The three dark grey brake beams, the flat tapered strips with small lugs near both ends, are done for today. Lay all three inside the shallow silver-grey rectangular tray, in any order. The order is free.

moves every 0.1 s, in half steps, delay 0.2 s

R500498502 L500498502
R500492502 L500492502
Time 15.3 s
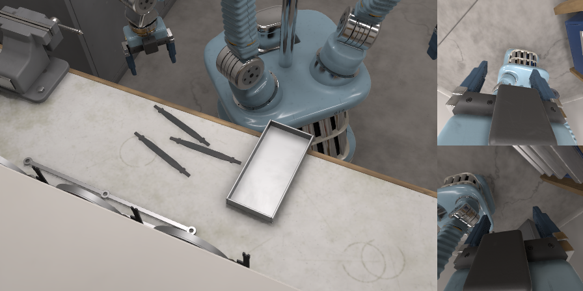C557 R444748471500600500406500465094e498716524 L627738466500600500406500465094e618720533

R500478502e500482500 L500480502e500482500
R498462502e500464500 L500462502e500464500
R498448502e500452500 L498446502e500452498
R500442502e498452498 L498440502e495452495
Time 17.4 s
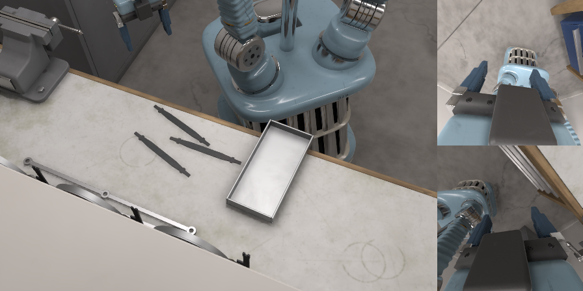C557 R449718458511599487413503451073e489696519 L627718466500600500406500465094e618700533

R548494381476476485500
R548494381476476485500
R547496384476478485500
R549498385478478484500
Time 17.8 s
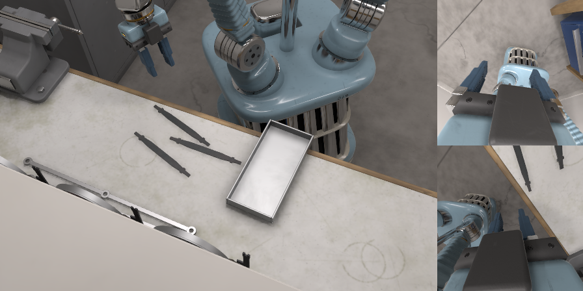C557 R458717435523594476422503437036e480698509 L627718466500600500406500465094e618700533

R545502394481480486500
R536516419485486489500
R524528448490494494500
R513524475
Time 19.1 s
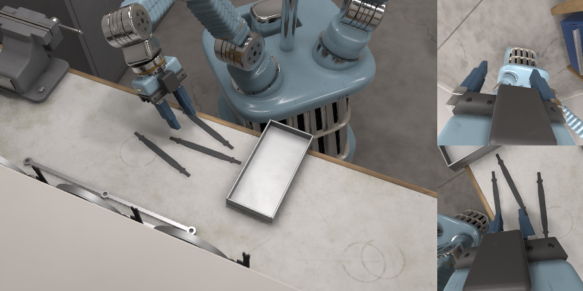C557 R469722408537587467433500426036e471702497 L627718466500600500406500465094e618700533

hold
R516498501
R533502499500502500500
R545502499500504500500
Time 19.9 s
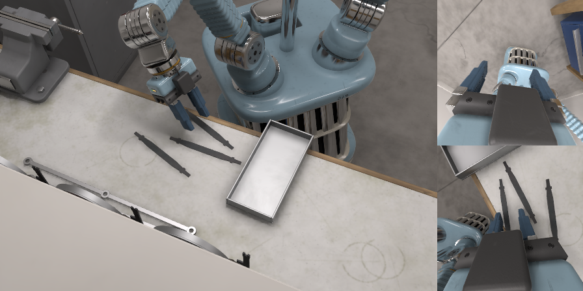C557 R478723407536587466431500428036e474701500 L627718466500600500406500465094e618700533

R515498501500502500500
hold
hold
hold
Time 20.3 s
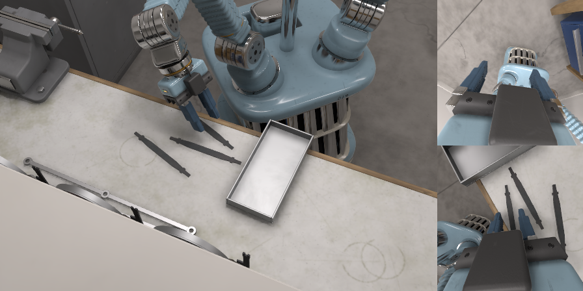C557 R481724407536587465430500429036e475700501 L627718466500600500406500465094e618700533

R500498502
R500504502
R500508502
R501510504
R500508502
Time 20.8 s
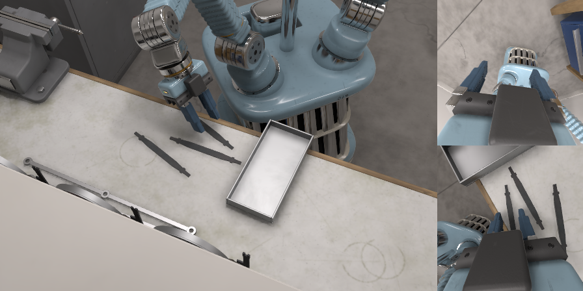C557 R481725407536587465430500429036e475700501 L627718466500600500406500465094e618700533

R500508502
R500510502
R500510502
R500508502
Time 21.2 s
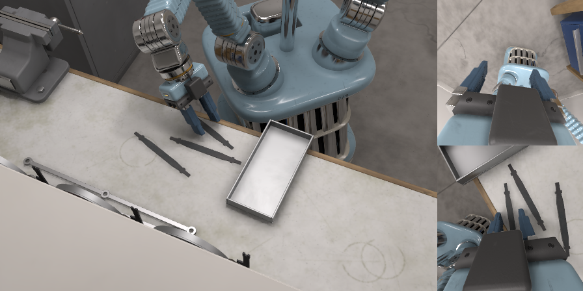C557 R482727407536587465430500429036e475700503 L627718466500600500406500465094e618700533

R500496502
hold
hold
hold
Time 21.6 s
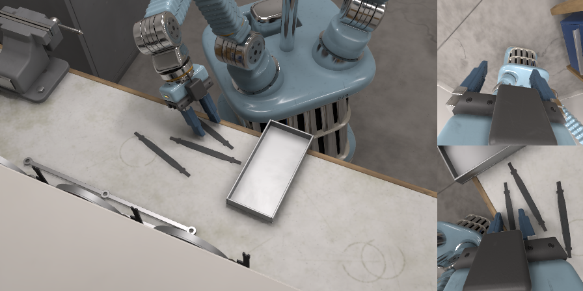C557 R482728407536587465430500429036e475700503 L627718466500600500406500465094e618700533

hold
hold
R500498502500500500464
hold
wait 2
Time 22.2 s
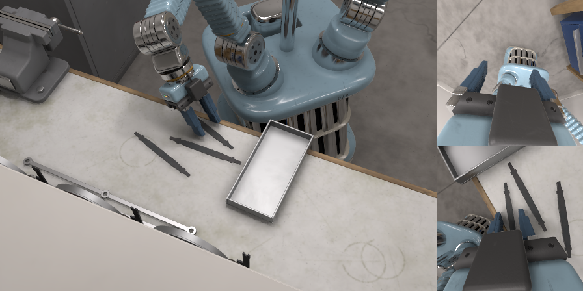C557 R482728407536587465430500429035e475700503 L627718466500600500406500465094e618700533

hold
hold
R500474502
R502452500500504500500
R514444491498516500500
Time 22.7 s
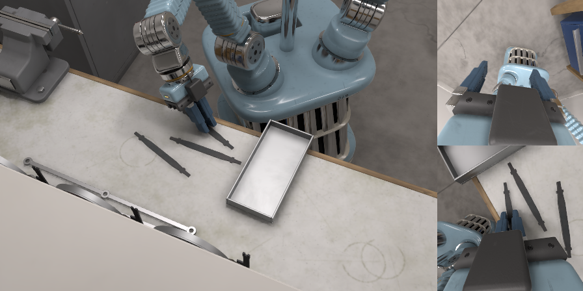C557 R482728407536587465430500429012e475700502 L627718466500600500406500465094e618700533

R526458480498528500500
R535474474498536498500
R537488472500538498500
R537494472500538500500
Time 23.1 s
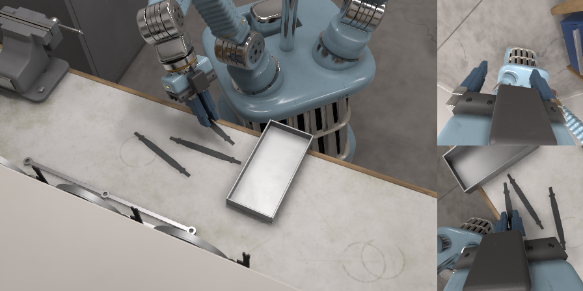C557 R485719404531587461421500438012e475701500 L627718466500600500406500465094e618700533

R536496470500538500500
R536494470498540500500
R537496472498540500500
R537494474498538500500
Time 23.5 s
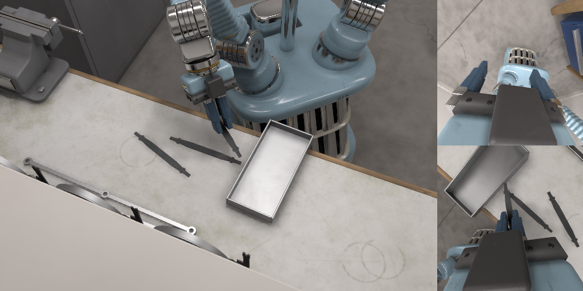C557 R491719399521587455409500458012e475701498 L627718466500600500406500465094e618700533

R539494471500538500500
R537494472500538500500
R536496470500540500500
R537496472498540500500
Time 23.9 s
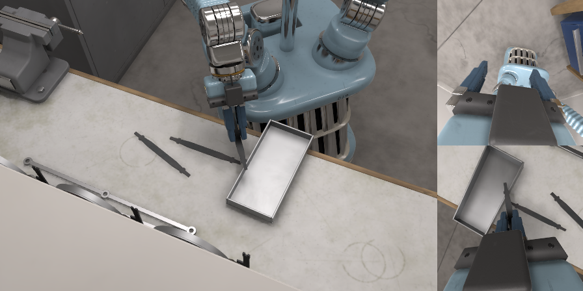C557 R499718392506587451401500487012e475704488 L627718466500600500406500465094e618700533

R537496472498538500500
R537496472498538500500
R536496470500538500500
R536496470500540500500
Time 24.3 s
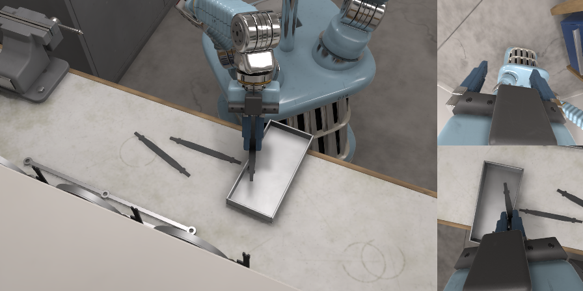C557 R506718386493587450401500513012e481708476 L627718466500600500406500465094e618700534

R536498470498538500500
R537508472498532500500
R533516474498524500500
R521514483
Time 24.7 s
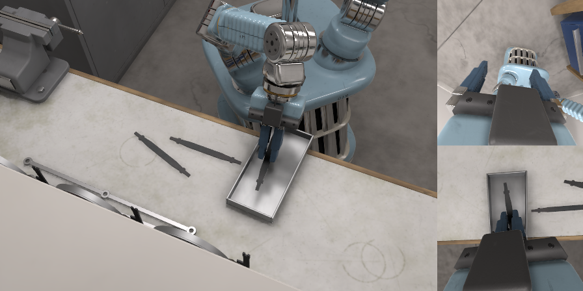C557 R514718379480587454408500539012e496713464 L627718466500600500406500465094e618700534

R509504494
R502498500500500500500
hold
hold
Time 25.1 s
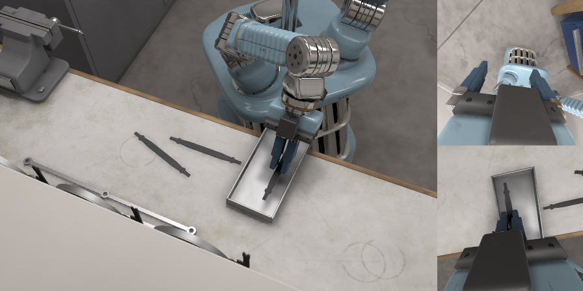C557 R517721376477586455411500546012e500715461 L627718466500600500406500465094e618700534

hold
R500514502
R500530502
R498532502
